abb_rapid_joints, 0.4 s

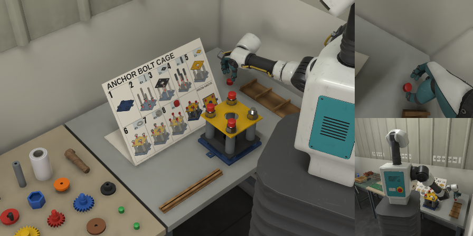R joints 20 33 56 13 -48 31, 480 -589 44, 0 0 -100, 75 -66 0, 42, tips 15 19 125, 24 75 126, 7 75 125, -10 41 66, -21 39 60. Torso joints 454. Base. Camera -81 942 1237, 35 -67 -66, -89 -45 -2
MoveAbsJ [19.7,33.4,56.0,12.9,-47.6,31.4], vmax, fine, tool0;
g_MoveTo 41.8;
Set_thumb [14.8,18.5,124.7];
Set_index [23.8,75.2,125.7];
Set_middle [6.5,75.5,125.3];
Set_ring [-10.1,40.6,66.2];
Set_little [-21.2,38.8,59.8];
Set_torso [453.8];
Set_base [0.0,0.0,0.0];

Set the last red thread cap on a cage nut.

MoveAbsJ [22.3,31.5,48.1,11.5,-42.0,29.9], vmax, fine, tool0;
Set_thumb [14.6,18.5,124.7];
Set_index [23.5,75.1,125.6];
Set_middle [6.6,75.5,125.1];
Set_ring [-10.2,40.7,65.7];
Set_little [-20.9,39.2,59.5];
Set_base [-0.1,-0.1,0.0];
